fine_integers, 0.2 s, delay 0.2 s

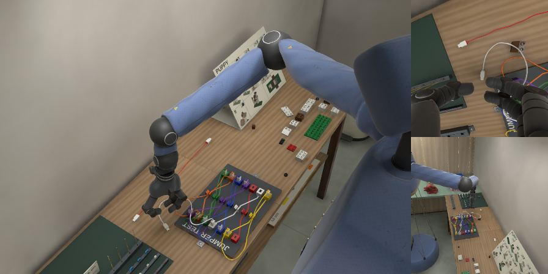R 730 7 103, 6 8 -100, -23 -97 -9, 19, tips 0 -22 159, 15 20 161, -15 20 160. Base. Camera -80 654 1445, 49 -52 -69, -73 -68 -1
73035,719,10299,-30361,3556,-739,1933,0,-2174,15888,1517,2027,16057,-1517,1991,16026,0,0,0

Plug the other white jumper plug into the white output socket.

74279,327,4393,-31225,-1669,702,1937,0,-2200,15886,1517,2033,16049,-1517,2015,16049,-2,0,-3
